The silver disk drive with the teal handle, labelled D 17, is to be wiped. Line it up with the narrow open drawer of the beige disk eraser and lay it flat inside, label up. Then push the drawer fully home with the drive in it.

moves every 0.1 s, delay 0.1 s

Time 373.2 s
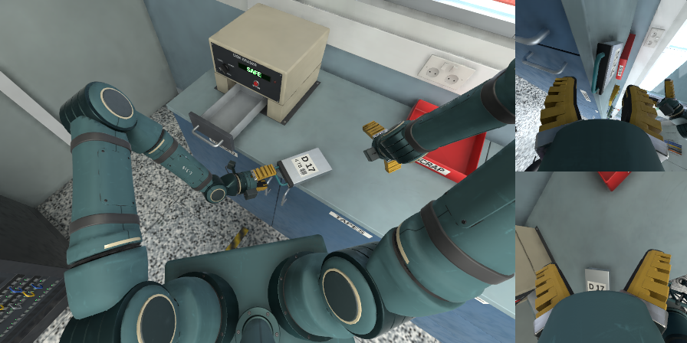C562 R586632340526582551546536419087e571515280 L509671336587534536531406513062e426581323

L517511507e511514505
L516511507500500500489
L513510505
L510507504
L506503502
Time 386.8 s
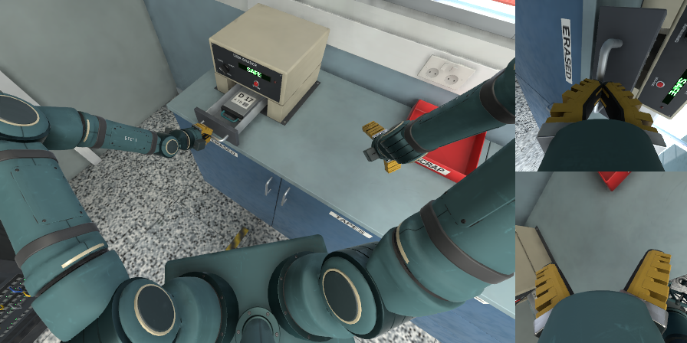C562 R586632340526582551546536419087e571515280 L453665379548557566534418547000e398570306

L528500539
L530500541
L529500540
L528500540
L524500534
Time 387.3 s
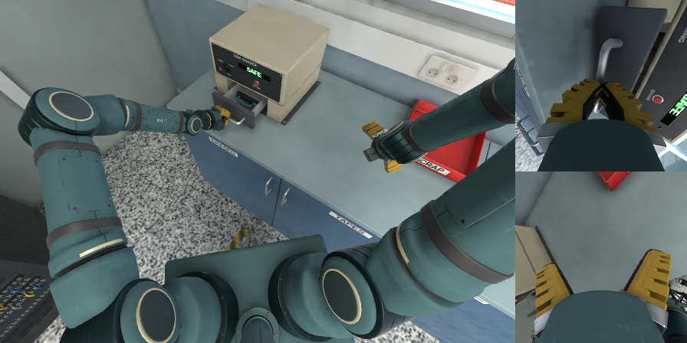C562 R586632340526582551546536419087e571515280 L469665402548558566534418547000e411578317

L520500527
L516499522
L511500516
L509499513
L506500510
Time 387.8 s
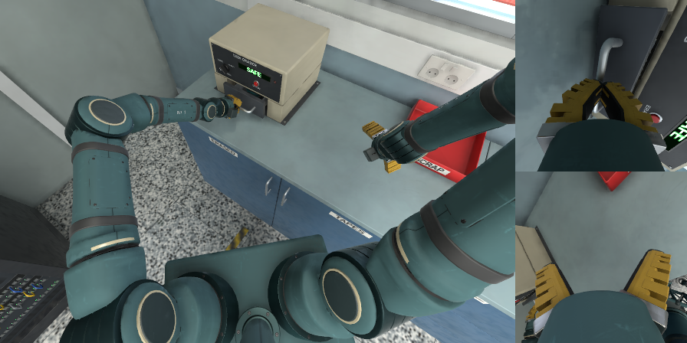C562 R586632340526582551546536419087e571515280 L479665415548558566534418547000e421588322

L503500506
hold
hold
L493496490500500500514
L483491477499500500540
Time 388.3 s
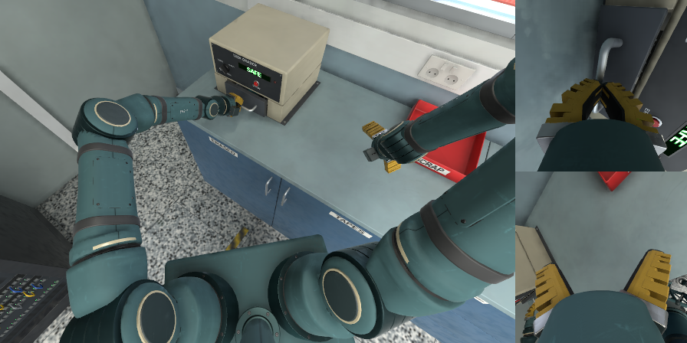C562 R586632340526582551546536419087e571515280 L480665416548558566534418547000e422590323

L475486466498500501540e480463486
L472480462497500502540e479457481
L476476465496500503540e482458479
L480477471496500503540e485464480
L487486482497501502540
